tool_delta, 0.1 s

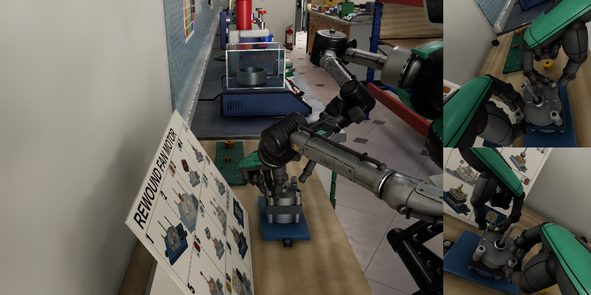R 156 409 791, -16 98 -14, -98 -14 12, 23, tips 15 30 124, 24 69 125, 6 68 125, -10 40 66, -21 39 59. L 95 412 730, 14 98 14, 42 7 -90, 23, tips 15 -30 124, 24 -66 126, 6 -68 126, -10 -40 66, -21 -39 59. Base. Camera 1363, -1 39 92, 100 3 0

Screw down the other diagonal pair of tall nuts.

R500500500501499453495t500500500i499495500m500496500r500500500l500500499 L500501499501500454496t500500500i500502500m500505499r500500500l500500500 B500500501
